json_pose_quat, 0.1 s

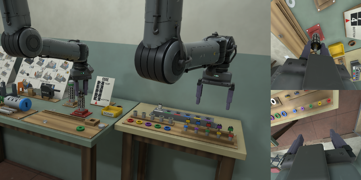R 394 -345 993, 0 0 -100, 0 -100 0, 94. L 419 285 916, 0 0 -100, 85 -53 0, 34. Base. Camera -416 -399 1244, 87 40 -27, 43 -90 5
{"right": {"position": [0.394, -0.345, 0.993], "rotation": [0.000, -1.000, 0.000, 0.000], "gripper": 0.094}, "left": {"position": [0.419, 0.285, 0.916], "rotation": [0.001, -0.875, -0.485, 0.001], "gripper": 0.034}, "base": [0.000, 0.000, 0.000]}

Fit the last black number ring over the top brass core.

{"right": {"position": [0.394, -0.345, 0.994]}, "left": {"position": [0.418, 0.285, 0.911], "gripper": 0.044}}
